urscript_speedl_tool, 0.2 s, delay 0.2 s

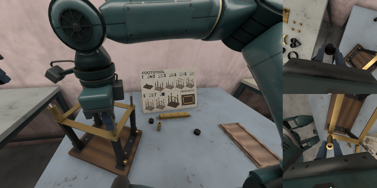R -83 205 173, 1 100 0, -17 0 98, 21. L -511 144 312, -21 93 31, 97 16 20, 31. Base. Head -10 34. Camera 501, 0 56 83, 100 0 0

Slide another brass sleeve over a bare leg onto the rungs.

speedl(in_tool([0.002, 0.001, 0.011, 0.00, 0.00, 0.00]), a=5) # right
rq_move(254) # right
speedl(in_tool([0.000, 0.000, 0.000, 0.00, 0.00, 0.00]), a=5) # left
rq_move(252) # left
set_base([0.000, 0.000, 0.00])
set_head([0.00, 0.00])
